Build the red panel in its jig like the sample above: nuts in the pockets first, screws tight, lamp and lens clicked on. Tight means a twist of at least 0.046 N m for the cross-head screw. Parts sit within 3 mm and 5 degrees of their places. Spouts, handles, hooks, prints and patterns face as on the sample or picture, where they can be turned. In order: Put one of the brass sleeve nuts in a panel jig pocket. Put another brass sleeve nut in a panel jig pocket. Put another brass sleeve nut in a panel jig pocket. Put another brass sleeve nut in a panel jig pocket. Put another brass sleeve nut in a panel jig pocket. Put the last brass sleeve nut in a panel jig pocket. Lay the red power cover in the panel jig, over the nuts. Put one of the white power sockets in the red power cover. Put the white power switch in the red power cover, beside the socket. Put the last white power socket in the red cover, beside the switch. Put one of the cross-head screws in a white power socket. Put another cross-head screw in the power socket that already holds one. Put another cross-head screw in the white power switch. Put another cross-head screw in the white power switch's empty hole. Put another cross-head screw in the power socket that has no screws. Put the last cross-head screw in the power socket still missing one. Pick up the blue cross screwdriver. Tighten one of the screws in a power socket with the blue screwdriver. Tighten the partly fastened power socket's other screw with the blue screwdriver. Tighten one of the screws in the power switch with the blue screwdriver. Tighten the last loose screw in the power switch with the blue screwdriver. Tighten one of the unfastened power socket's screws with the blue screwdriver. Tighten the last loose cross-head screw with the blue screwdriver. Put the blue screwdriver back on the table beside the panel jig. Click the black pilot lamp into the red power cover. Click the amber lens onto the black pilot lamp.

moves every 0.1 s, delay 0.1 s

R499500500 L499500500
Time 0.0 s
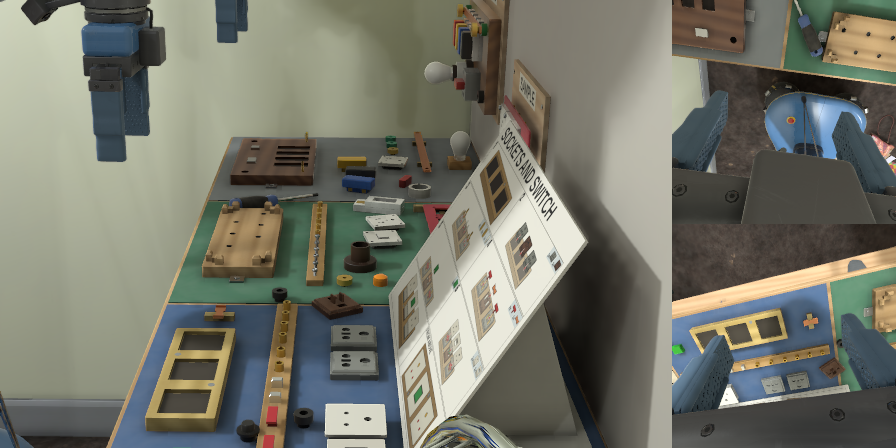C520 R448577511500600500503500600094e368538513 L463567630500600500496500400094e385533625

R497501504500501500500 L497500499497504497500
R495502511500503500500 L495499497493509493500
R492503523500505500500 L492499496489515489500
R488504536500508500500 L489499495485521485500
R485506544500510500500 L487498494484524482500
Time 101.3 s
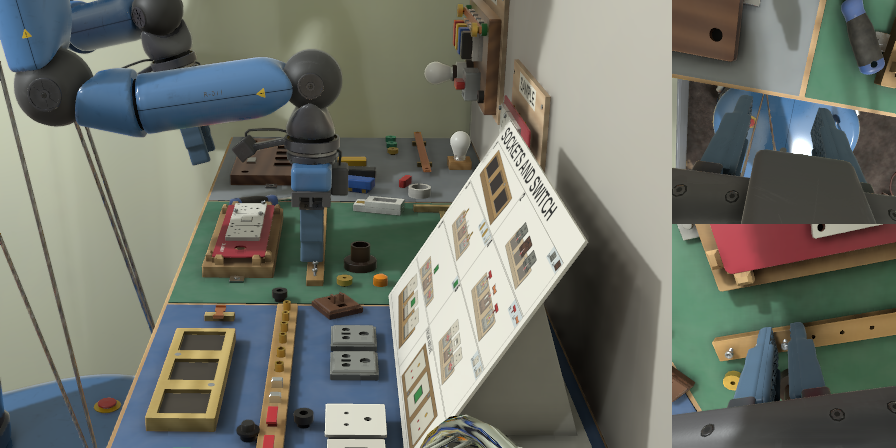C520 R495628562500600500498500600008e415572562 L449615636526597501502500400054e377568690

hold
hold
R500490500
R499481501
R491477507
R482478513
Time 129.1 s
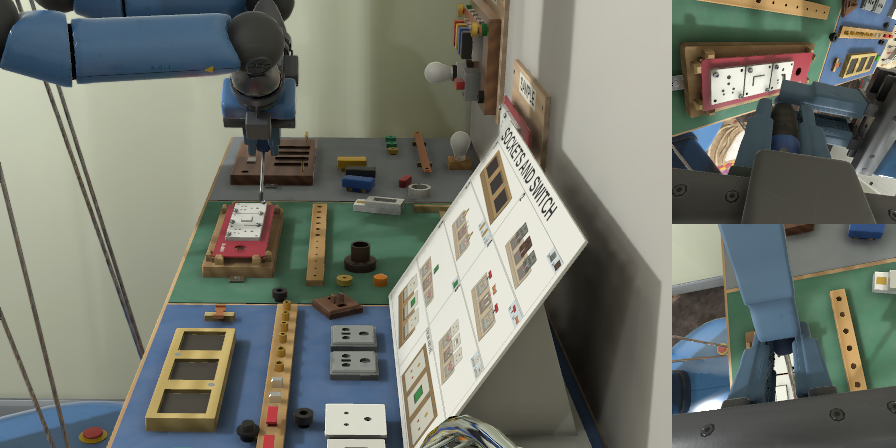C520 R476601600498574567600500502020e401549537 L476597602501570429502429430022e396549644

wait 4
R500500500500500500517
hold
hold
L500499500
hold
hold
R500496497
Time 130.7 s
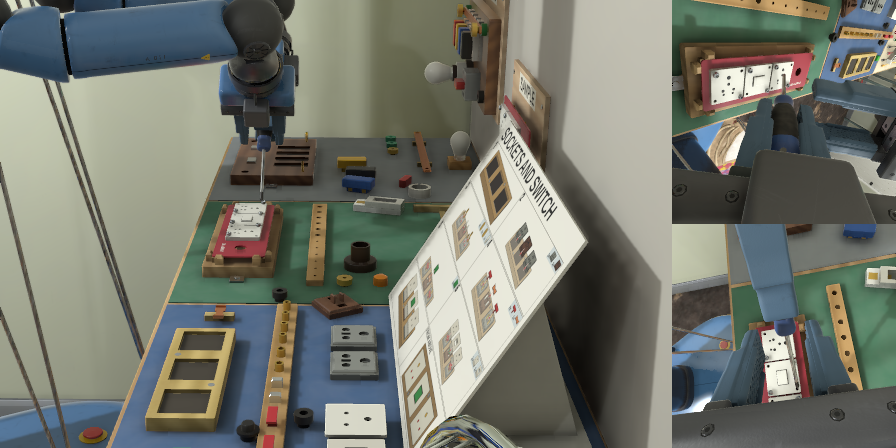C520 R476594593499574567600500502037e399549536 L476597602501570429502429430022e396549644

R500489490
hold
hold
hold
R500499500
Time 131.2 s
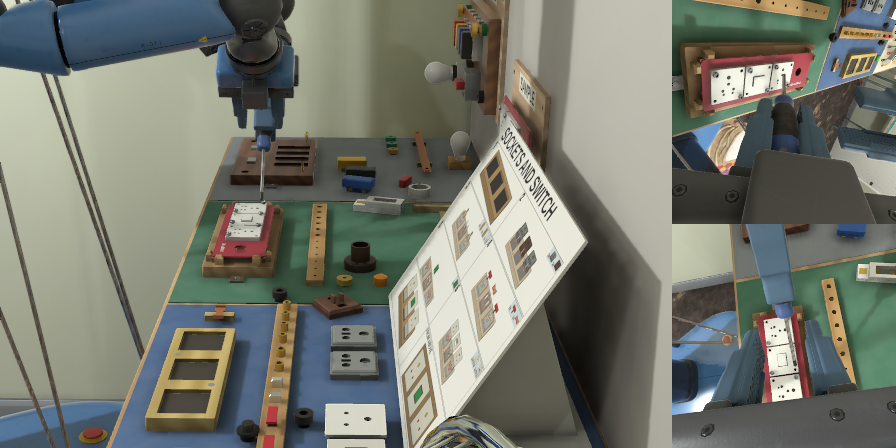C520 R477588588498574567600500502037e399549536 L476597602501570429502429430022e396549644

R502499497 L500499500501497502500
R506499492 L500497501504492506500
R513500484 L500494502509484512500
R521500474 L500491502514476518500
R527500466 L500491502516470521500
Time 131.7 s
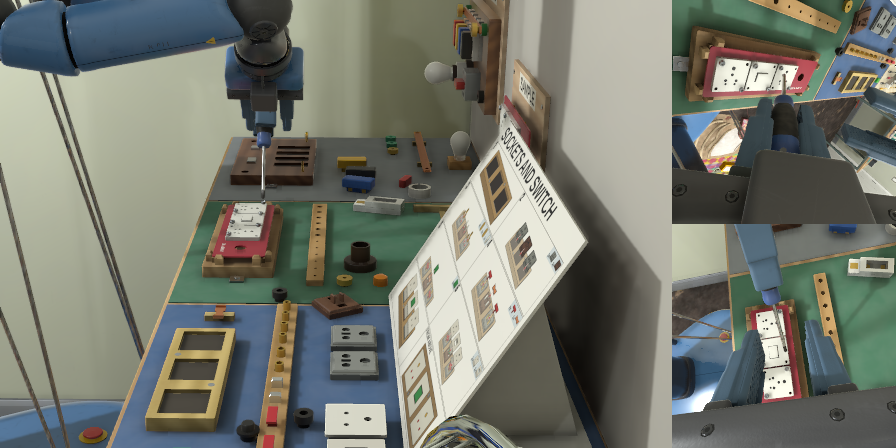C520 R481588583498574567600500502037e401549537 L476595602503578437525438425022e395549645

R529500463 L500492503516467521500
R530500463 L500494503516466519500
R530500463 L499496502516465517500
R529500464 L499498501516464514500
R527500465 L499500501516463512500
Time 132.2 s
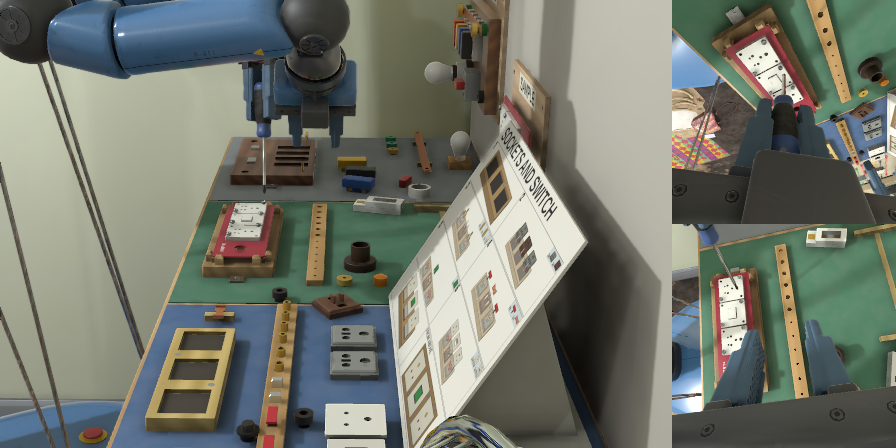C520 R498588563498574567600500502037e418547535 L476592604503594466584479449022e397549644

R523500471 L499503501516462510500
R516499480 L499506501516462507500
R508499489 L499506500514467505500
R503500496 L499504500510476503500
L499502501506486501500
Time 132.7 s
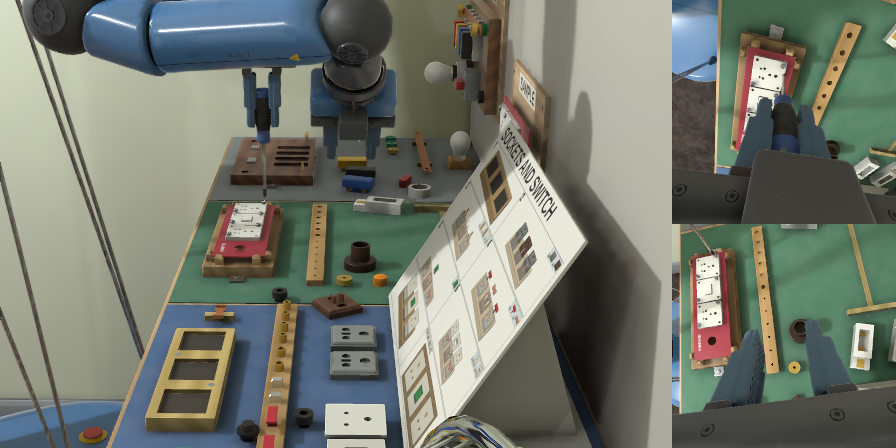C520 R507588551498574567600500502037e430543530 L476594604501600496599499510022e404548642

L499501501503494500500
hold
hold
L500500500499505501500
L500502500499509501500
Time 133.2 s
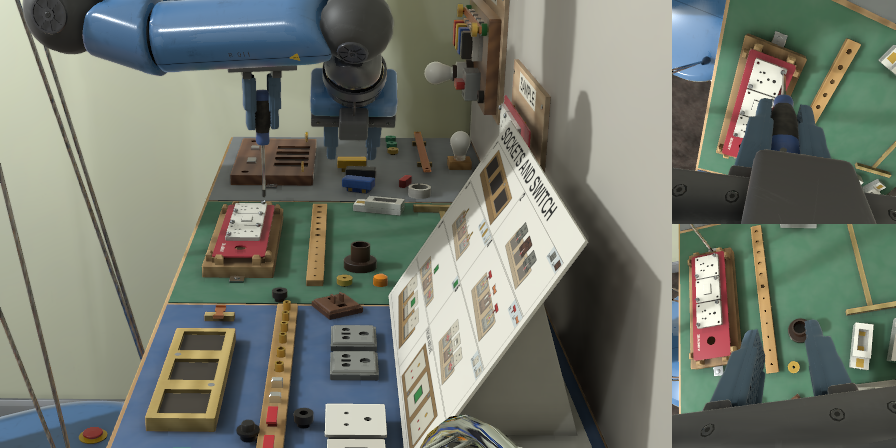C520 R507588551499574567600500502037e430543530 L475595604500600500598500518022e405548641

L499506500500507500500
L499508500500505500500
L500505499500513500500
L500504500500524500500
L500504500500530500500
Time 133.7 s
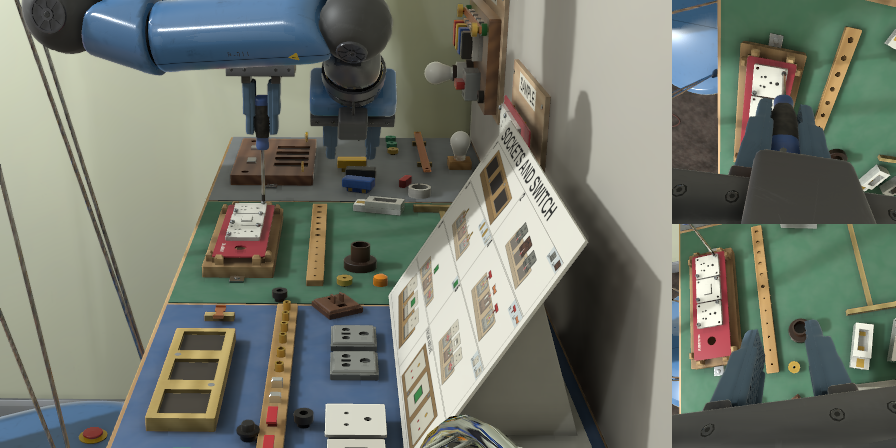C520 R507588551499574567600500502037e430543530 L475597604500600500600500497022e405548640

L501503500500533500500
L501503500500543500500
L500503500500553500500
L500503500500557500500
L500503500500558500500
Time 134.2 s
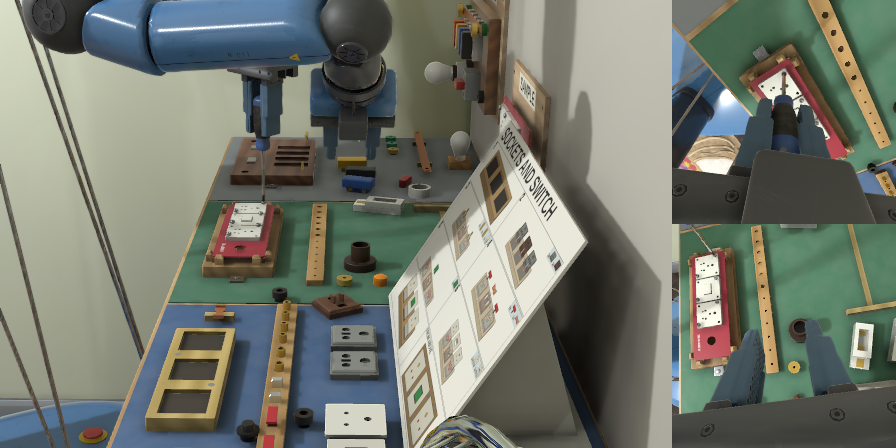C520 R507588551499574567600500502037e430543530 L476597604500600500566500425022e406548640

L500503500500559500500
L500503500500559500500
L500503499500559500500
L500503499500559500500
L500503500500559500500
